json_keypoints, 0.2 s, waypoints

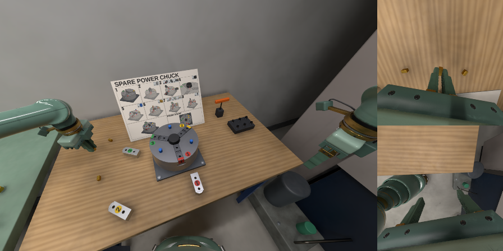R 349 -384 197, 0 0 -100, 52 -86 0, 80. L 458 428 71, 1 -1 -100, 100 1 1, 9. Base. Camera 153 1 536, 69 1 -72, 1 -100 0
{"right": {"points": [349.5, -384.1, 317.0, 323.5, -341.1, 197.1, 375.1, -426.6, 196.9]}, "left": {"points": [456.3, 428.9, 191.3, 471.9, 428.0, 71.4, 443.2, 427.8, 71.2]}, "base": [0.0, 0.0, 0.000]}

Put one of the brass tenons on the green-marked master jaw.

{"right": {"points": [349.8, -384.5, 316.7, 323.8, -341.4, 196.9, 375.4, -426.9, 196.6]}, "left": {"points": [462.3, 384.6, 216.1, 472.9, 386.0, 96.2, 453.3, 381.9, 96.0]}, "base": [0.1, 0.1, 0.000]}
